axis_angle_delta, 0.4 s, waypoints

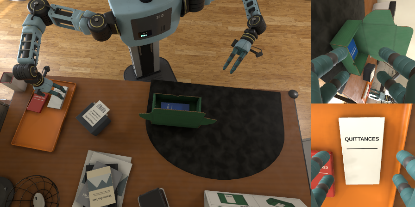R 193 -578 66, 0 0 -100, 51 86 0, 86, tips 19 -51 132, 19 51 131, -19 51 131, -19 -51 131. L 435 260 191, 53 -76 -38, 22 -31 93, 39, tips 19 28 131, 19 -28 131, -19 -28 131, -19 28 131. Base. Camera 752 -207 980, -33 10 -94, 35 94 -2

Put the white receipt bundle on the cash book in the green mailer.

right position: 0.1 -0.2 -2.2; gripper: 7.3; thumb: 0.0 0.5 0.0; index: 0.0 -0.6 0.0; middle: 0.0 -0.6 0.0; ring: 0.0 0.6 0.0
left position: 0.0 0.0 0.0; rotation: -0.88 0.48 -0.05 0.1; thumb: 0.0 0.0 -0.1; index: 0.0 0.0 0.0; middle: 0.0 0.0 0.0; ring: 0.0 0.0 0.0
base: 0.0 0.0 0.0
